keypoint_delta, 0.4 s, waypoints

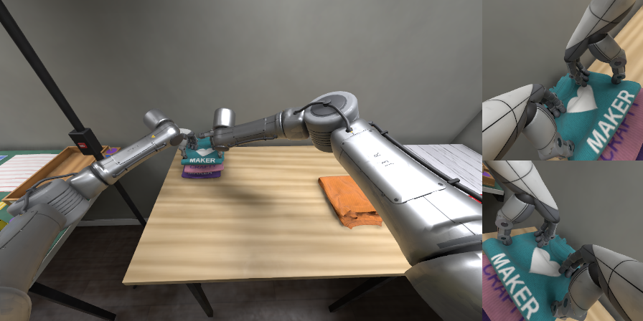R -110 491 644, 0 100 0, -35 0 94, 55, tips 13 16 133, 25 86 136, 7 87 135, -12 87 131. L -235 491 639, 0 100 0, -30 0 -95, 54, tips 13 -16 133, 24 -86 135, 6 -86 135, -11 -86 132. Base. Camera 559, 0 65 76, 100 0 0

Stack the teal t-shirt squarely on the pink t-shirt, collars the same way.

R500497501501500495498500504t500500501i500500499m500500501r500500500 L499496500503502507501500498t500499501i501500500m501500501r500500500 B500500500
